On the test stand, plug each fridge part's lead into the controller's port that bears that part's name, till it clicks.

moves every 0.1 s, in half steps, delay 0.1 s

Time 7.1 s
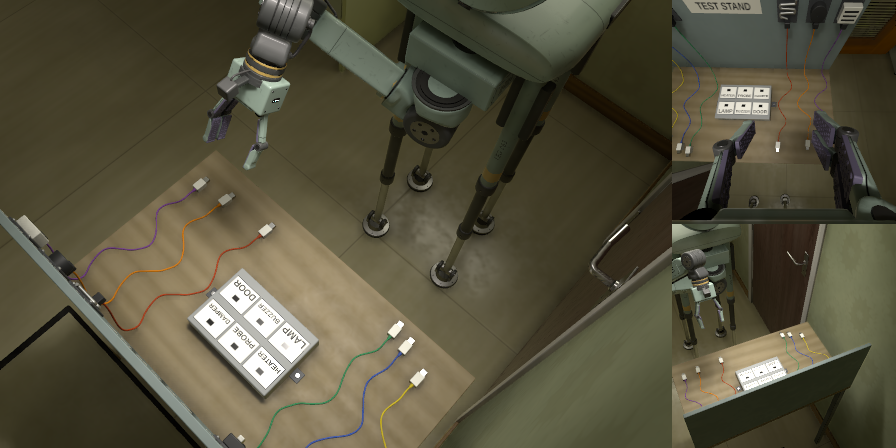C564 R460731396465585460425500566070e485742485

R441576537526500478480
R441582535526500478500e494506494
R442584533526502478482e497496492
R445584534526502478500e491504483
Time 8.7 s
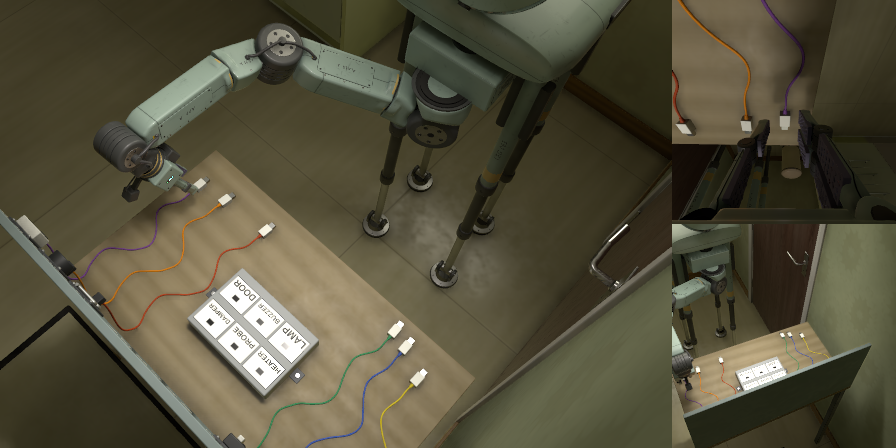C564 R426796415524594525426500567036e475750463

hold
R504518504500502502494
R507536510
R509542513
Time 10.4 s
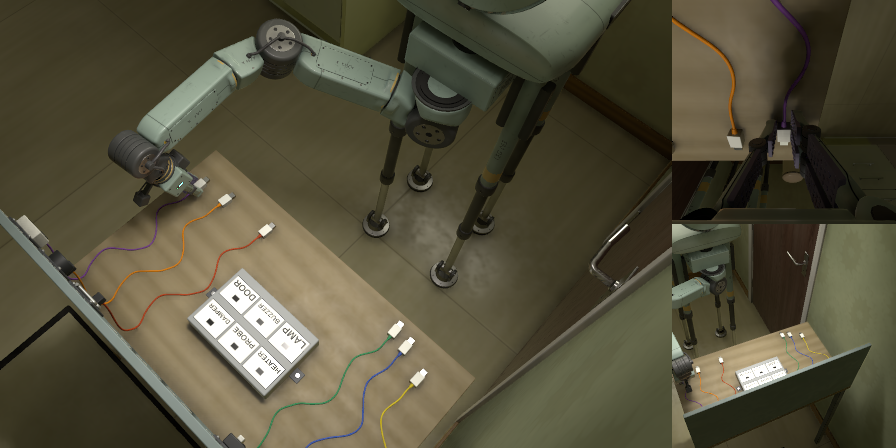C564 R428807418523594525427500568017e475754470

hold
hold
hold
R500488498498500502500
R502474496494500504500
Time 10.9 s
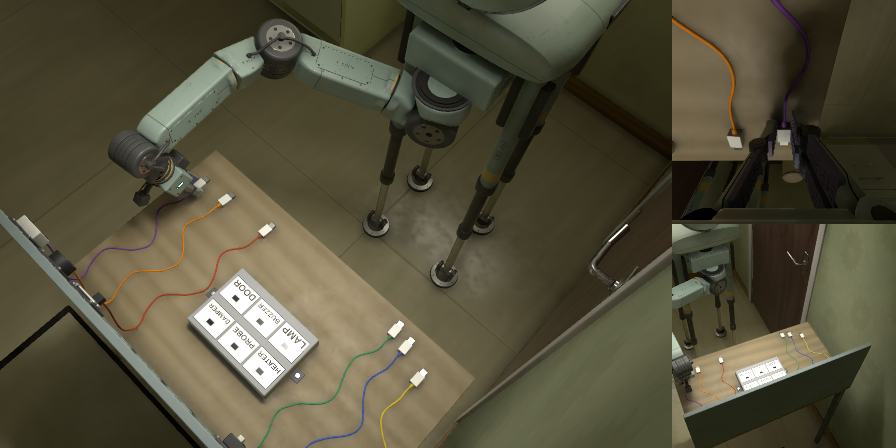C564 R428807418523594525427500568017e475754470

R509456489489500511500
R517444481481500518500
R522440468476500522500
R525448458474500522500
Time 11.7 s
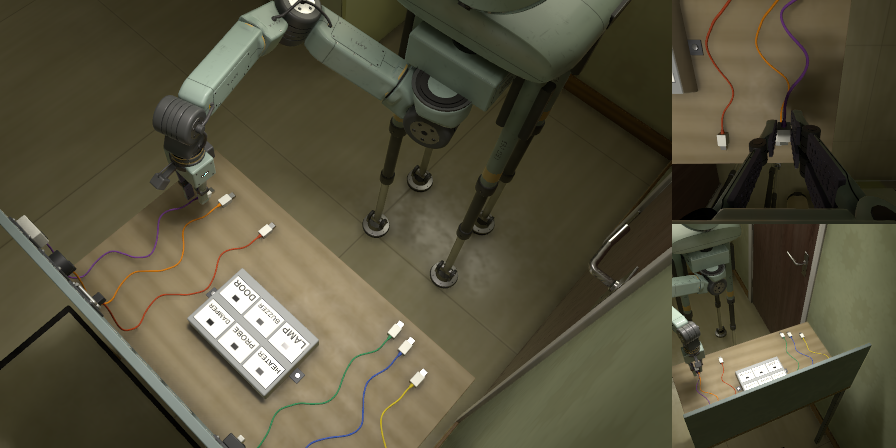C564 R437788403494600495427499568017e483744483

R529482438474498522500e498528522
R529486436472500524500
R527488436474500524500
R527492436474500524500
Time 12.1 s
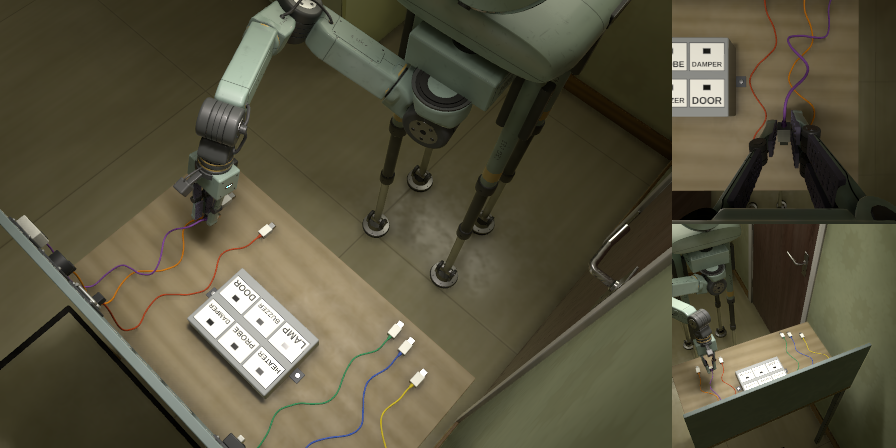C564 R444784389476594475427500568017e484748488

R527494432472500524500
R525498432472500524500
R521500430472498524500
R519504432474498524500
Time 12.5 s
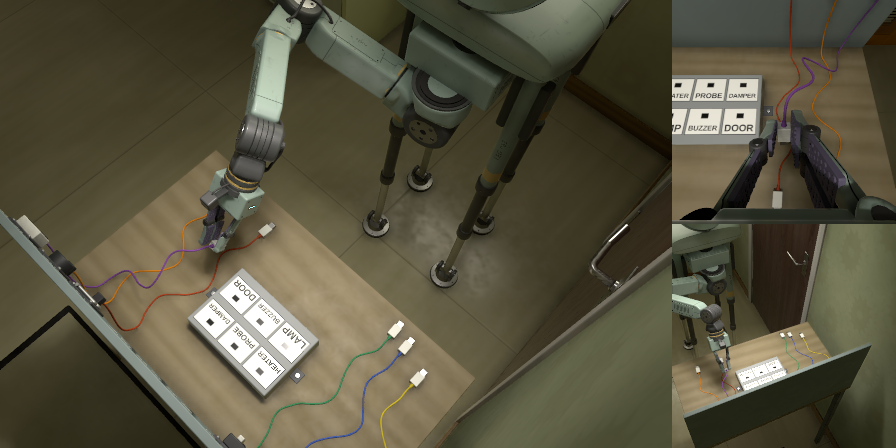C564 R450782374460581457427500568017e484749489

R515508431474500524500
R511510429472500524500
R506512427472500524500
R501516430474500524500
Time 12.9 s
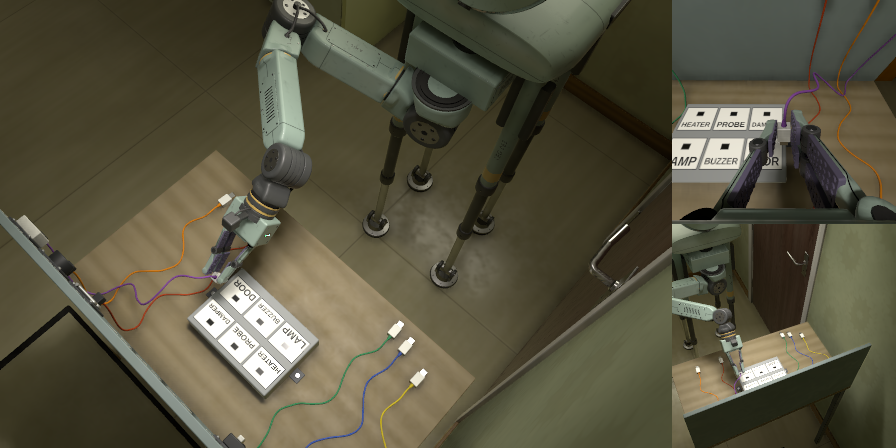C564 R453784358447562442426500568017e481752485

R491520437474500524500
R482522447474500524500
R483518463479500518500
R486514479487500513500
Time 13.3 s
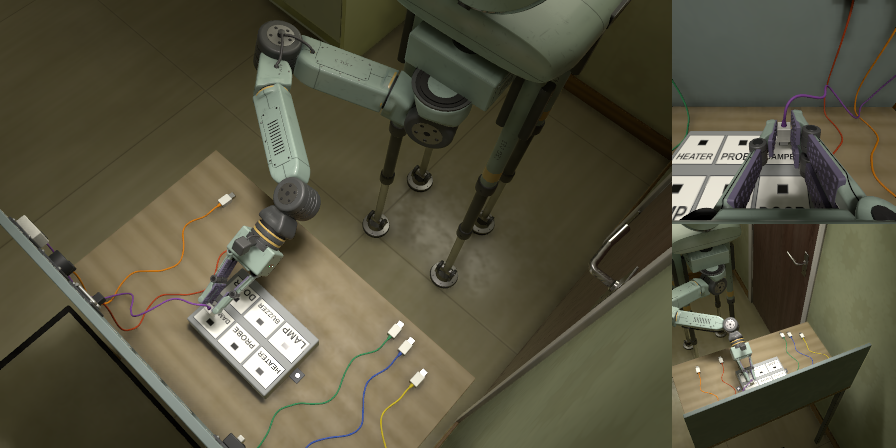C564 R451788346438540432426501567017e474763477

R491508491
hold
hold
hold
hold
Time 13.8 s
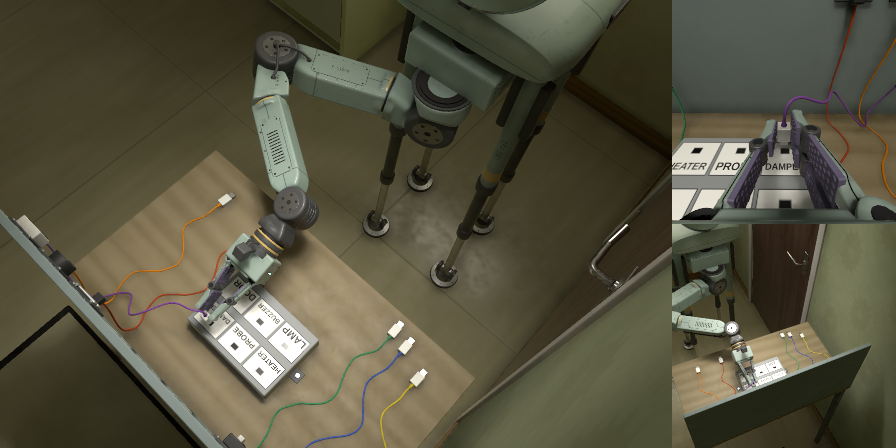C564 R449789344437535431426500567017e473770475

R500512502
R502524504500500502500
R500526502498500502500
R500524500
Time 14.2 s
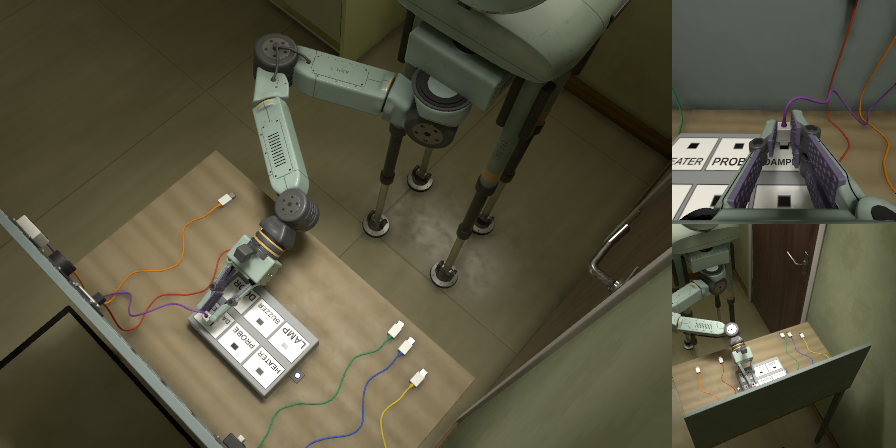C564 R450792344437534431426500567017e473772476

R500522500502500498500
R500524500
R500528500504500496500
R500532500506500494500e500496496
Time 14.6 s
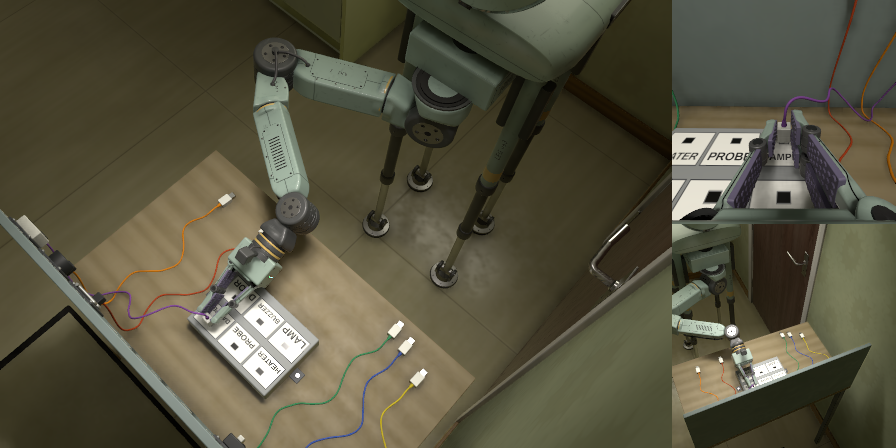C564 R450795344436533430426500567017e473775476

Re500494496
hold
hold
R498526498
R498528498506500494500
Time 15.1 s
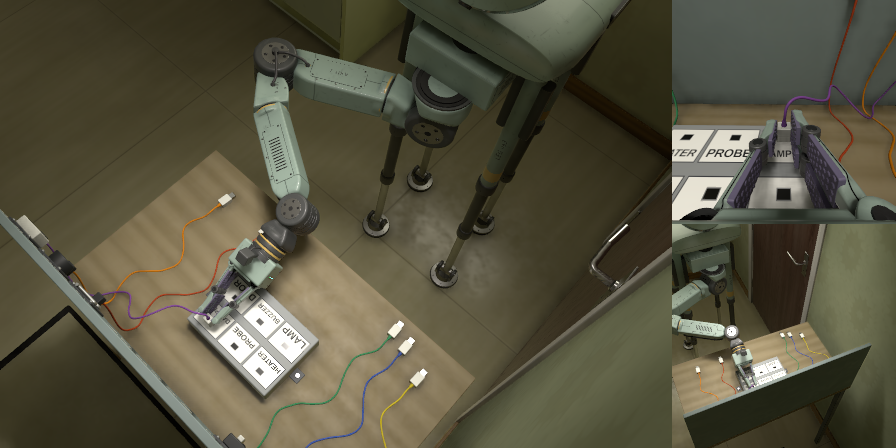C564 R450796344437534430426500567017e473775476

hold
hold
R498514498504500496500
R498502498502500498500
R498498498500500498500
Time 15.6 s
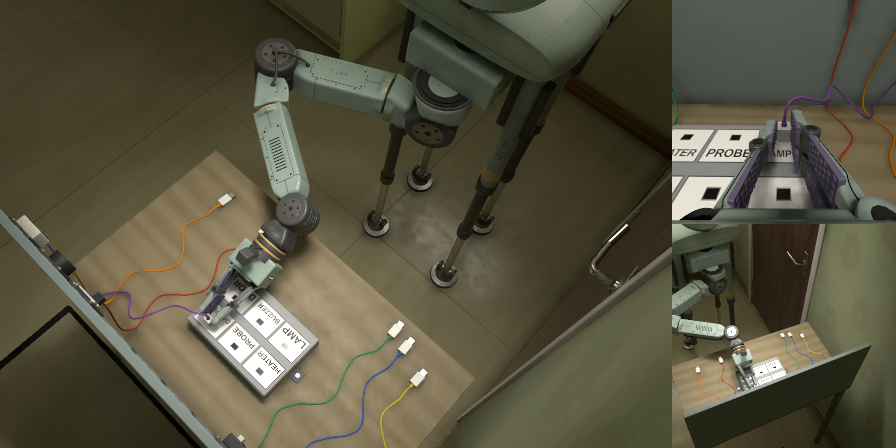C564 R450796344437534430426500567017e473776476

hold
hold
R498498498500500500510
hold
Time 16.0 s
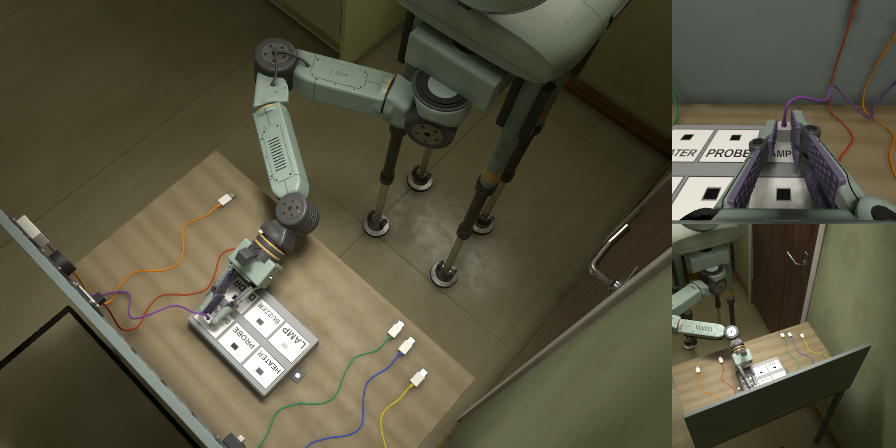C564 R450796344437534430426500567017e473776476

hold
R500500500
hold
hold
R502498502500500500509
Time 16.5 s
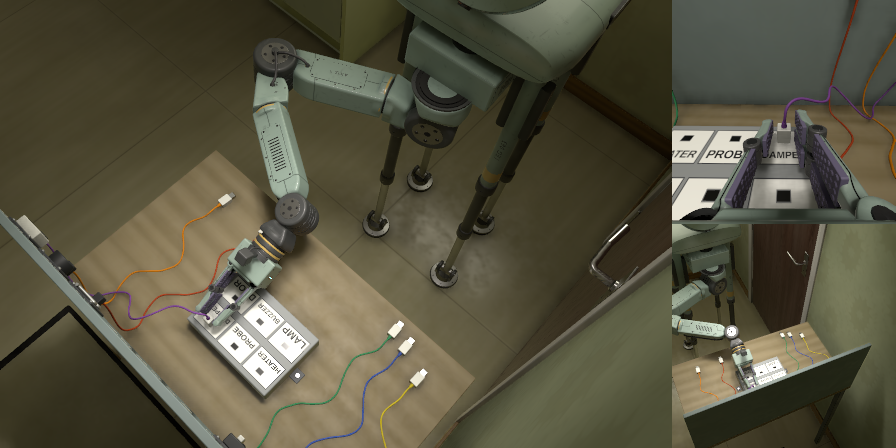C564 R449796344437534430426500567027e473775476

R507496508502500498500
R511492515509502491500e504460506
R518484523517502483500e509434509
R522480530522502478500e515420509
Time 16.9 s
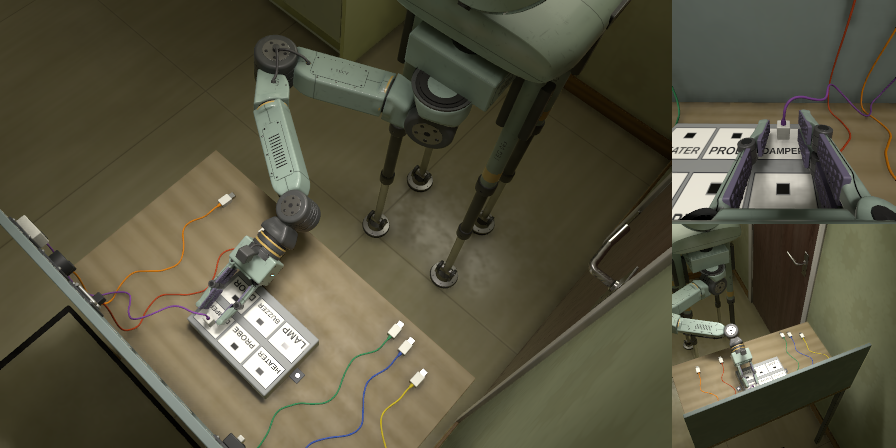C564 R451795346437538432426500568036e473772477

R523482534526502476500
R521484534526500474500
R519484535526500474500
R519486537526502474500
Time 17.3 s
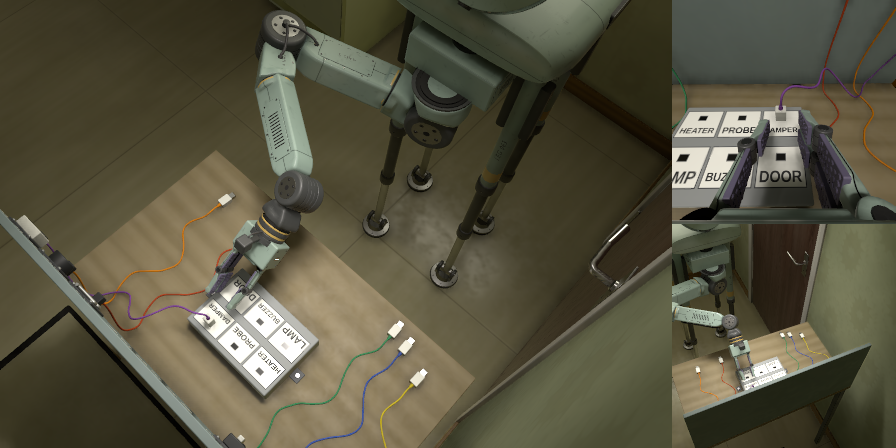C564 R456791353445560441427501568036e477756479

R517486537526502474500
R515488537528502474500
R513492537526502474500e495500484
R513494537526500474500e489514483
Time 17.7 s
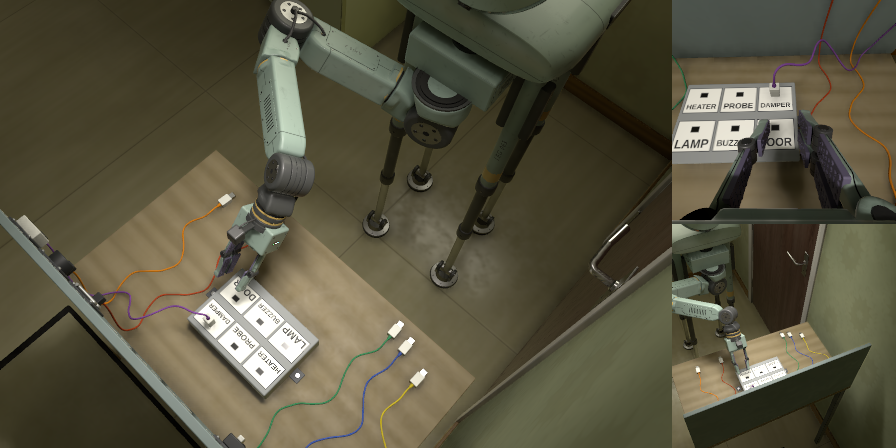C564 R459788361458579456428501569036e480748478

R511498539526500474500
R509498541528502474500
R509500539528502474500
R507502540528502474500
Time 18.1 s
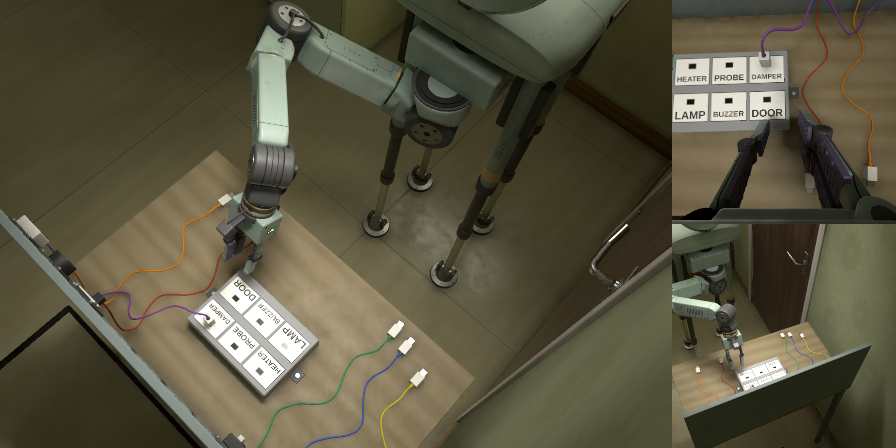C564 R462787370475593472429501570036e478748475

R505504540526502476500
R505506540526502474500
R505510538526502474500
R503516538526500476500
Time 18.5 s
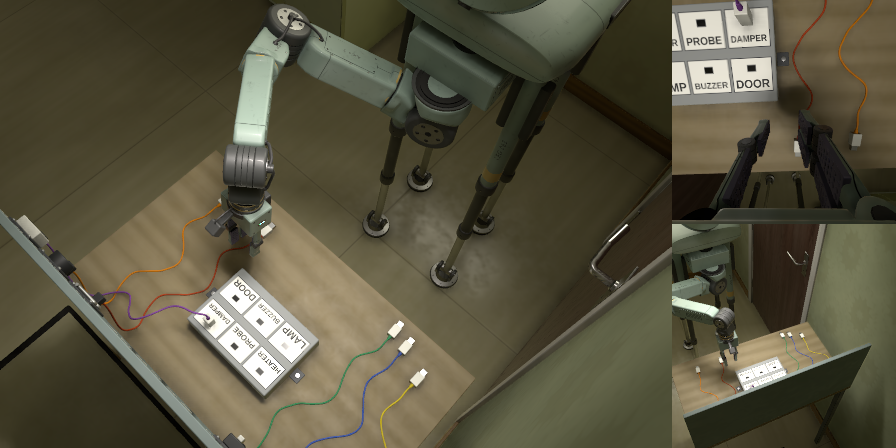C564 R463788379494599492430501571036e478746471

R501520536526500476500e498494478
R500524530526502476500
R500528522526502476500
R499528514522502478500
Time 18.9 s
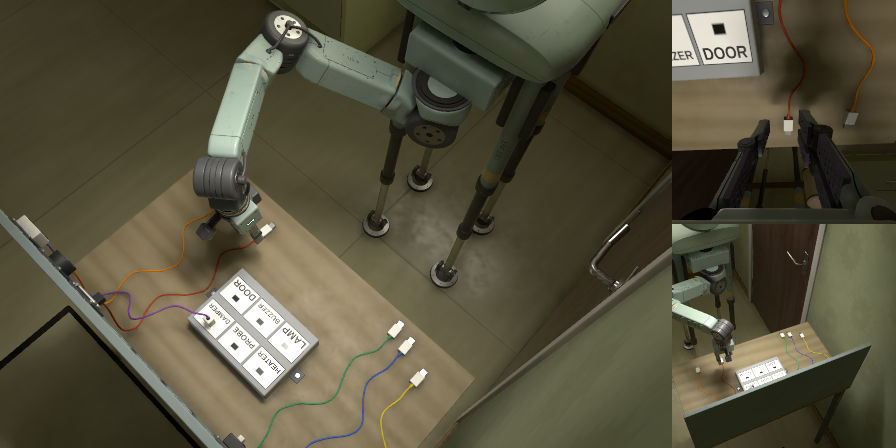C564 R464792386513598511431501572036e477746466

R498522506517500485500
R498512502510500493500
R498506500504500498500
hold
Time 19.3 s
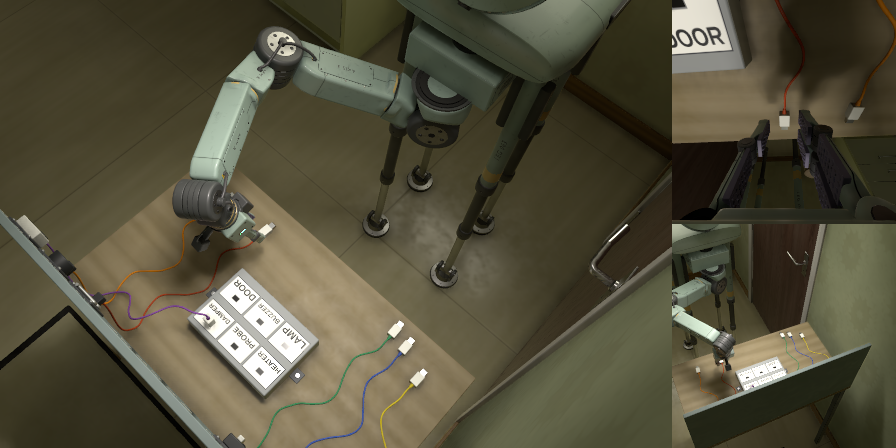C564 R464796388525594524431500572036e475749460

hold
R506516504498500500494
R511534507
R511542511500498502500
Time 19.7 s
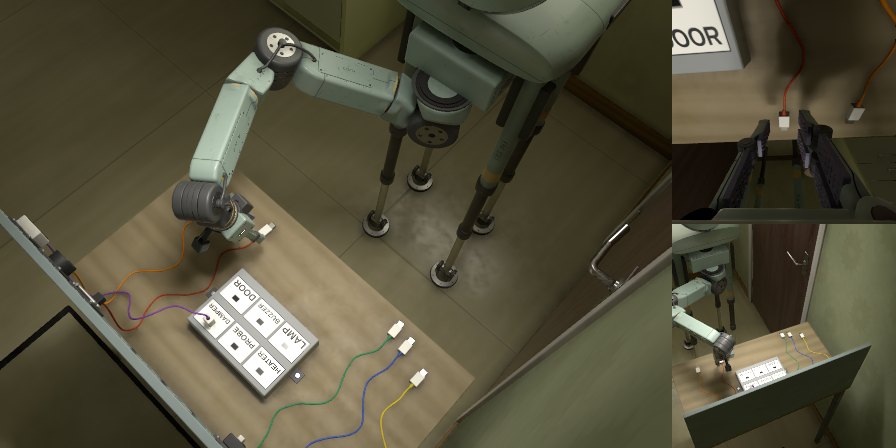C564 R464798388525594524431500572034e475750460

R511540509500496502500
R509530507
R504518504
R502506502
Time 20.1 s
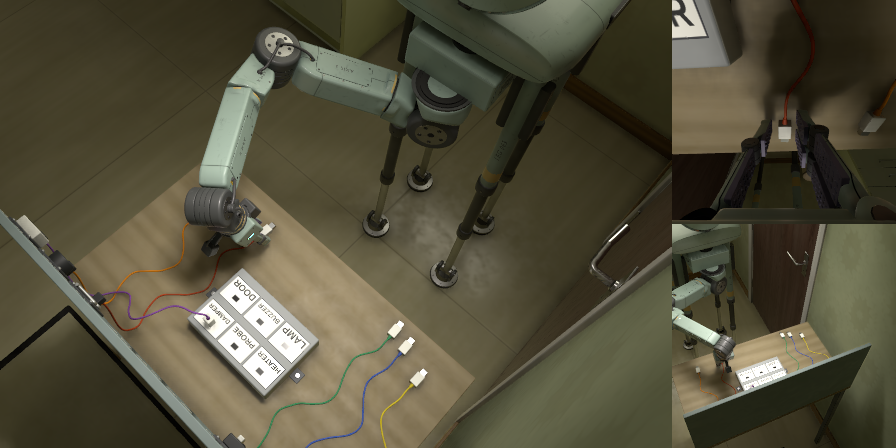C564 R466806390524594524430500571030e474753463

hold
R500500500500500500470
hold
hold
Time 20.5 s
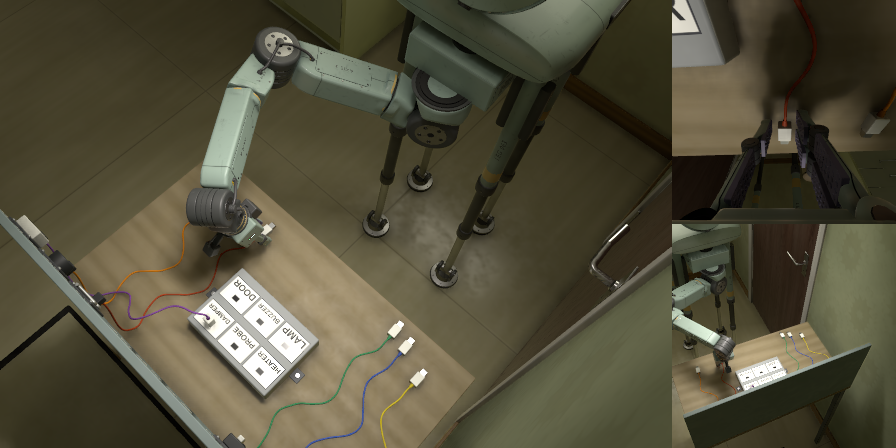C564 R467807391524594524430500571029e474754464

hold
hold
hold
hold
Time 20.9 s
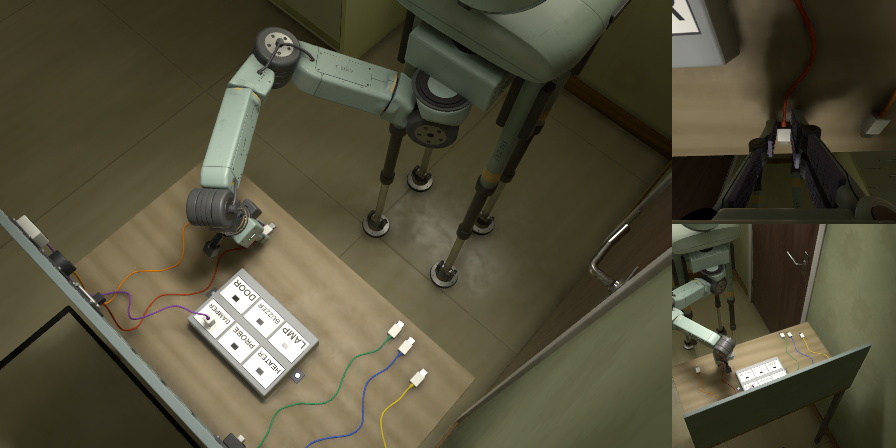C564 R467807391524594524430500571017e474754464

hold
R500490500498500500500
R502476498494500504500
R505458492489500511500
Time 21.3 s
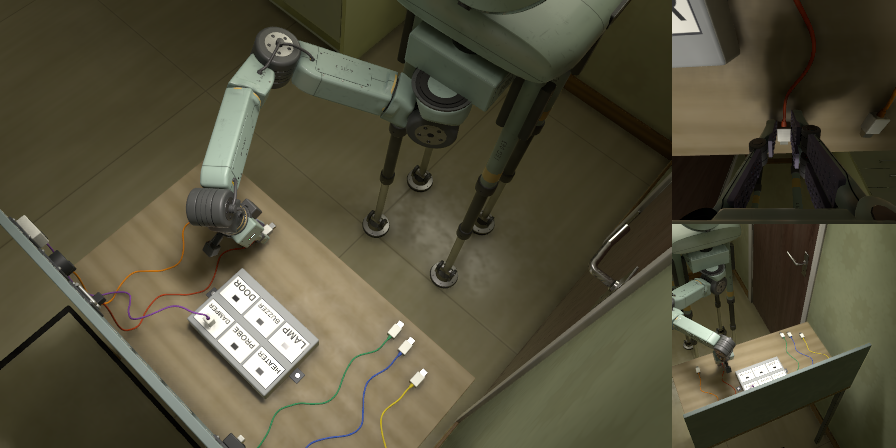C564 R467806391524594523430500571017e474753464

R509444481481500518500
R514444471478500522500
R517450463476498524500
R520456452474498524500
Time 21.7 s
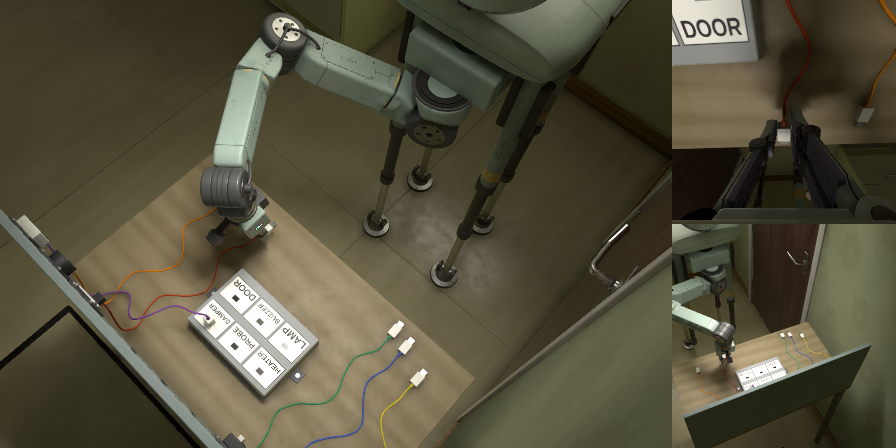C564 R468796387512599512430500571017e477747468

R520462446472500524500
R522470442472500524500e496508498
R521474440474498524500e489520491
R519482438474498524500e495506488
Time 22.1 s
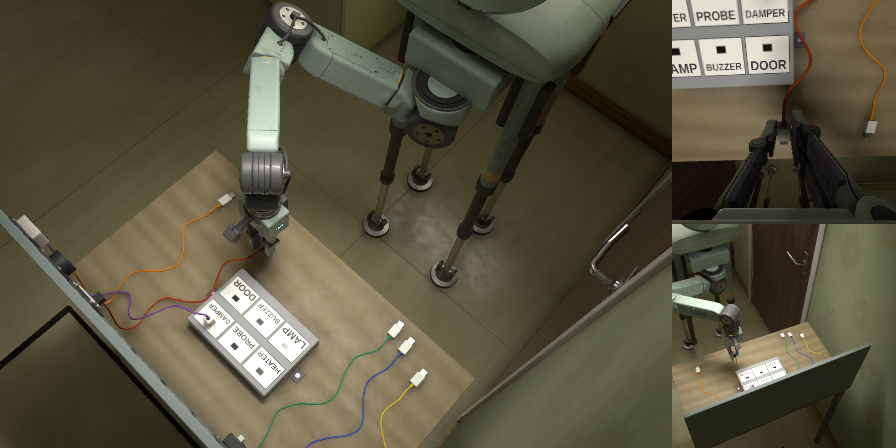C564 R473787375493599491429501570017e478744469

R519484436474498526500e493510483
R519488436472500526500e486524477
R517492434472500524500e488518477
R513494435474498524500
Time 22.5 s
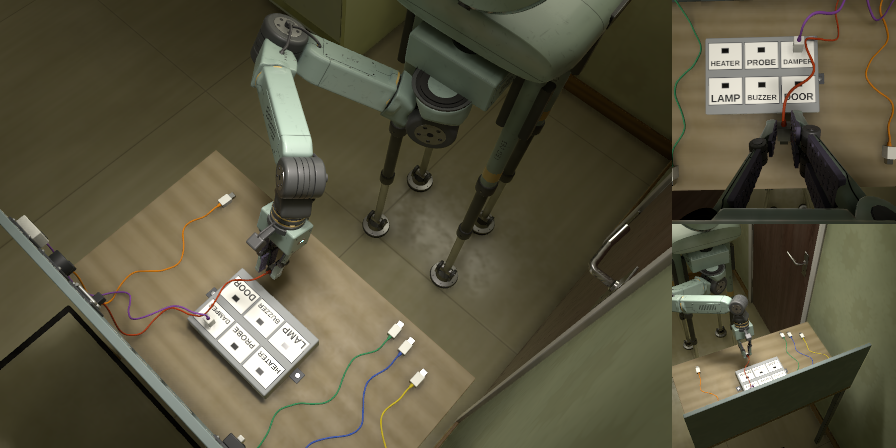C564 R477783362474593472428501570017e476747465

R513498435474498526500
R511502433474498526500
R507504431474500526500
R503508434474500524500
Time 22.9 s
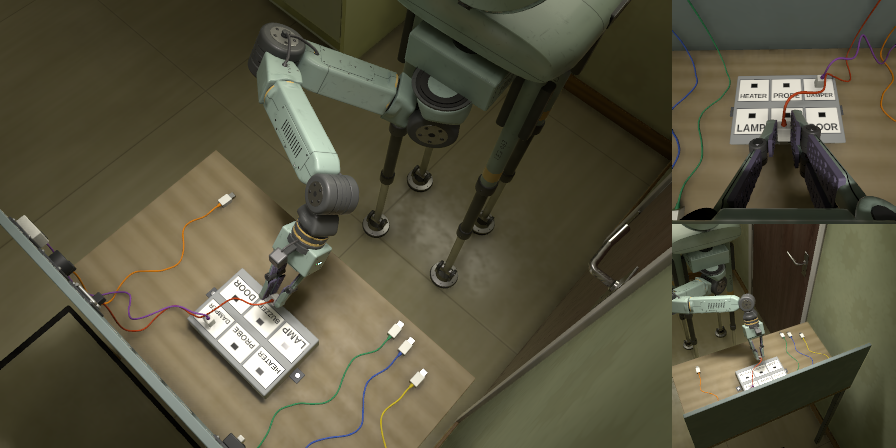C564 R480783347458579455427501569017e476747459

R501512436474498524500
R495514434472498526500
R489518435472498526500
R484522443474498524500
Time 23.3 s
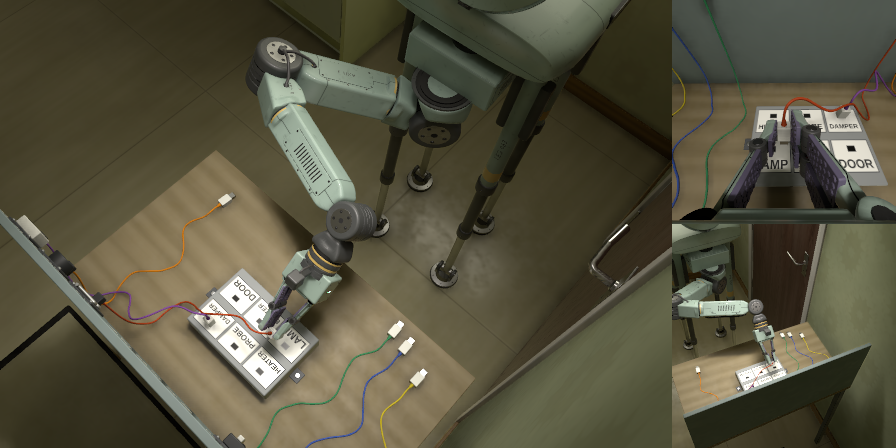C564 R480785332445559441427501568017e475748450

R478522452476500524500
R479518468481500520500
R487512483487500513500
R492506495
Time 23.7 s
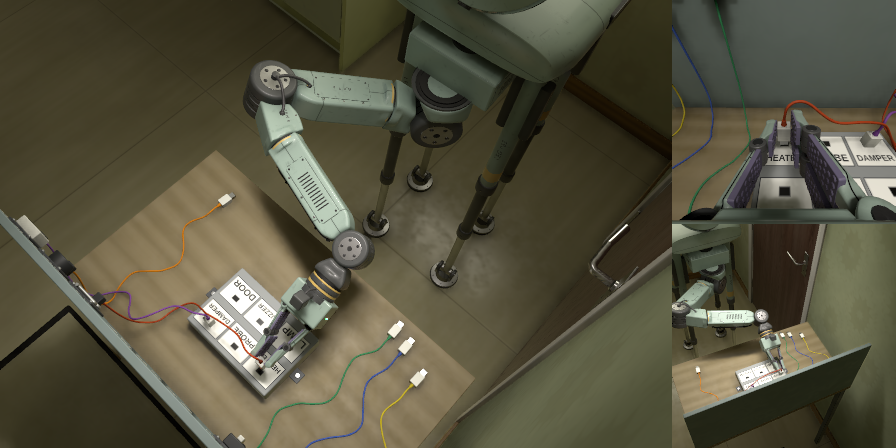C564 R477789321438538432426500567017e473755443

R496502498
hold
hold
hold
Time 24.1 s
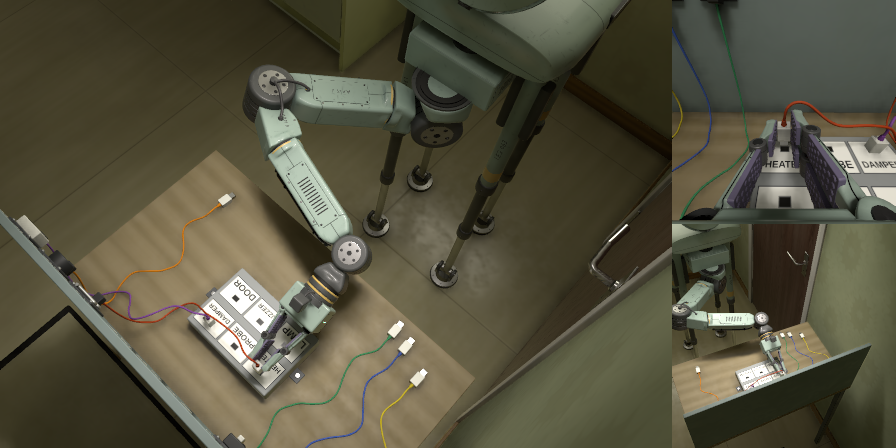C564 R476789320437535431426500567017e472757443

hold
R498514500
R498524500500500502500
R500526500
R502522500
